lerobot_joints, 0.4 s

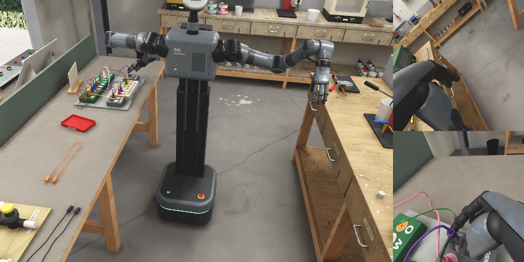R joints -35 81 -122 102 -31 -79 -37, -327 -499 84, 32 -68 -66, -95 -22 -23, 1, tips 15 35 123, 25 59 125, 6 45 63, -14 43 56. L joints -30 65 65 106 86 -92 -12, 332 635 358, 0 0 -100, -100 0 0, 96, tips 17 13 122, 29 -106 123, 6 -107 125, -18 -107 121. Torso joints 755. Base. Camera 1765 230 1057, -82 -9 -56, -14 99 5
{"right_j1.pos": -35.4, "right_j2.pos": 80.8, "right_j3.pos": -121.6, "right_j4.pos": 102.4, "right_j5.pos": -30.5, "right_j6.pos": -78.7, "right_j7.pos": -37.3, "right_grip.pos": 1, "right_thumb_x.pos": 15.2, "right_thumb_y.pos": 34.9, "right_thumb_z.pos": 123.2, "right_index_x.pos": 24.6, "right_index_y.pos": 59.3, "right_index_z.pos": 125.2, "right_middle_x.pos": 5.6, "right_middle_y.pos": 45.2, "right_middle_z.pos": 63.4, "right_ring_x.pos": -13.6, "right_ring_y.pos": 42.7, "right_ring_z.pos": 56.3, "left_j1.pos": -30.1, "left_j2.pos": 64.6, "left_j3.pos": 65.4, "left_j4.pos": 106.2, "left_j5.pos": 86.4, "left_j6.pos": -91.7, "left_j7.pos": -12.4, "left_grip.pos": 100, "left_thumb_x.pos": 16.8, "left_thumb_y.pos": 12.6, "left_thumb_z.pos": 122.0, "left_index_x.pos": 29.1, "left_index_y.pos": -106.0, "left_index_z.pos": 123.5, "left_middle_x.pos": 5.6, "left_middle_y.pos": -106.9, "left_middle_z.pos": 124.6, "left_ring_x.pos": -18.0, "left_ring_y.pos": -107.0, "left_ring_z.pos": 121.0, "t1.pos": 755.0, "forward.pos": 0.0, "left.pos": 0.0, "turn_left.pos": 0.0}

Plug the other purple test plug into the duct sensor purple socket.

{"right_j1.pos": -35.1, "right_j2.pos": 80.2, "right_j3.pos": -121.2, "right_j4.pos": 101.8, "right_j5.pos": -29.9, "right_j6.pos": -78.3, "right_j7.pos": -37.7, "right_grip.pos": 0, "right_thumb_x.pos": 17.3, "right_thumb_y.pos": 42.9, "right_thumb_z.pos": 121.1, "right_index_x.pos": 23.6, "right_index_y.pos": 51.3, "right_index_z.pos": 122.7, "right_middle_x.pos": 5.6, "right_middle_y.pos": 45.3, "right_middle_z.pos": 63.4, "right_ring_x.pos": -13.4, "right_ring_y.pos": 42.2, "right_ring_z.pos": 56.6, "left_j1.pos": -30.1, "left_j2.pos": 64.6, "left_j3.pos": 65.4, "left_j4.pos": 106.2, "left_j5.pos": 86.4, "left_j6.pos": -91.7, "left_j7.pos": -12.4, "left_grip.pos": 100, "left_thumb_x.pos": 16.8, "left_thumb_y.pos": 12.6, "left_thumb_z.pos": 122.0, "left_index_x.pos": 29.1, "left_index_y.pos": -106.0, "left_index_z.pos": 123.5, "left_middle_x.pos": 5.6, "left_middle_y.pos": -106.9, "left_middle_z.pos": 124.6, "left_ring_x.pos": -18.0, "left_ring_y.pos": -107.0, "left_ring_z.pos": 121.0, "t1.pos": 755.0, "forward.pos": 0.1, "left.pos": 0.0, "turn_left.pos": 0.0}
